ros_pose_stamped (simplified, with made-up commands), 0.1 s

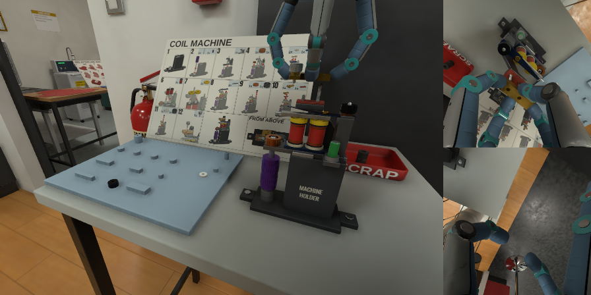R 403 -240 244, 0 -1 -100, -34 -94 1, 30, tips 0 -21 111, 94 0 111, 0 22 111, -93 0 111. L 453 30 200, 7 0 -100, -100 3 -7, 9, tips 0 11 122, 26 0 122, 0 -12 122, -29 0 122. Base. Head 22 24. Camera 162 34 215, 85 34 -41, 37 -93 0
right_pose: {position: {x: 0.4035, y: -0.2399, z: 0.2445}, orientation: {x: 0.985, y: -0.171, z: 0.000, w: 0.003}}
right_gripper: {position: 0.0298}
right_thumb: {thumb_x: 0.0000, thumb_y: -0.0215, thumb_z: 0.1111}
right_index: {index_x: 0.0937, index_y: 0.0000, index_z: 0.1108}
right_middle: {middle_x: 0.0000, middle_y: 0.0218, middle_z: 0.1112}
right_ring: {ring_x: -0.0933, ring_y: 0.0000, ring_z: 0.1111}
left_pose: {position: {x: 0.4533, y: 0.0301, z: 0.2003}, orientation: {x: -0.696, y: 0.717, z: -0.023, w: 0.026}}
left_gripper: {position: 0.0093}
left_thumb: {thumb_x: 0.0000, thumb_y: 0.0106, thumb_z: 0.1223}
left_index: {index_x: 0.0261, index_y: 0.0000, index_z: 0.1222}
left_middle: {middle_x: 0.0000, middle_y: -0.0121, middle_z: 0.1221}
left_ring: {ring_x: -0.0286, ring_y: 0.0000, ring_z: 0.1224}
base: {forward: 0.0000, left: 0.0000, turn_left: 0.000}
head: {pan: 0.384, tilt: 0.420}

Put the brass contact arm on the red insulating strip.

right_pose: {position: {x: 0.4035, y: -0.2398, z: 0.2445}, orientation: {x: 0.985, y: -0.171, z: 0.000, w: 0.003}}
right_thumb: {thumb_x: 0.0000, thumb_y: -0.0217, thumb_z: 0.1111}
right_index: {index_x: 0.0968, index_y: 0.0000, index_z: 0.1078}
right_middle: {middle_x: 0.0000, middle_y: 0.0219, middle_z: 0.1111}
right_ring: {ring_x: -0.0965, ring_y: 0.0000, ring_z: 0.1080}
left_pose: {position: {x: 0.4550, y: 0.0305, z: 0.1999}, orientation: {x: -0.696, y: 0.718, z: -0.015, w: 0.019}}
left_gripper: {position: 0.0000}
left_thumb: {thumb_x: 0.0000, thumb_y: 0.0027, thumb_z: 0.1180}
left_index: {index_x: 0.0151, index_y: 0.0000, index_z: 0.1182}
left_middle: {middle_x: 0.0000, middle_y: -0.0021, middle_z: 0.1171}
left_ring: {ring_x: -0.0156, ring_y: 0.0000, ring_z: 0.1186}
base: {forward: 0.0001, left: 0.0000, turn_left: 0.000}
